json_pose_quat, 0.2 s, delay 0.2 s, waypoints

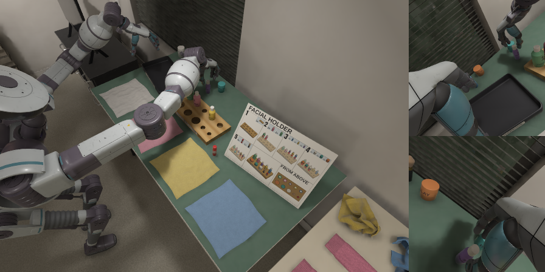R 997 227 108, 0 0 -100, 94 33 0, 56, tips 21 20 153, 30 96 155, 6 96 154. L 710 459 241, 0 0 -100, -100 0 0, 119, tips 22 14 152, 30 -130 154, 6 -130 154. Base. Camera 506 -806 1054, 25 55 -80, 91 -42 -1
{"right": {"position": [0.997, 0.227, 0.108], "rotation": [0.001, -0.579, -0.815, 0.002], "gripper": 0.056, "thumb": [0.021, 0.020, 0.153], "index": [0.030, 0.096, 0.155], "middle": [0.006, 0.096, 0.154]}, "left": {"position": [0.710, 0.459, 0.241], "rotation": [0.000, 0.707, -0.707, 0.000], "gripper": 0.119, "thumb": [0.022, 0.014, 0.152], "index": [0.030, -0.130, 0.154], "middle": [0.006, -0.130, 0.154]}, "base": [0.000, 0.000, 0.000]}

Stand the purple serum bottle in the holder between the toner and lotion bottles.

{"right": {"position": [0.997, 0.227, 0.073], "index": [0.030, 0.096, 0.154]}}
